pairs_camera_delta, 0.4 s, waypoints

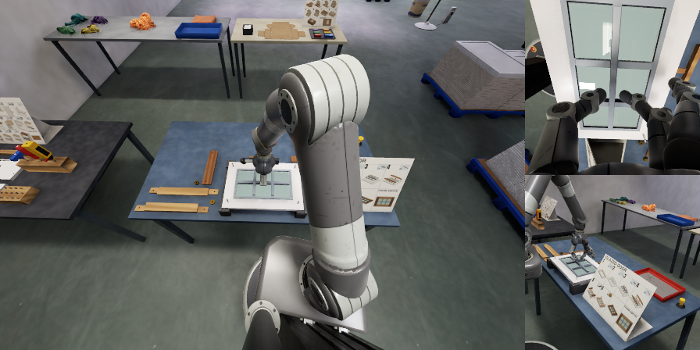R 6 12 872, 0 54 84, 3 -84 54, 21, tips 0 -23 176, 30 100 173, 0 22 178, -30 102 173. Base. Head 11 57. Camera 1681, 0 -54 -84

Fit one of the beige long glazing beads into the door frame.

position x=+0 y=-17 z=-26 rotation rx=-0.2 ry=+0.1 rz=+0.0 grip=+6 thumb thumb_x=+0 thumb_y=-4 thumb_z=+0 index index_x=+0 index_y=+23 index_z=-15 middle middle_x=+0 middle_y=+2 middle_z=+0 ring ring_x=+0 ring_y=+22 ring_z=-15 | base forward=+0 left=+0 turn_left=+0.0 | head pan=-0.1 tilt=+0.0
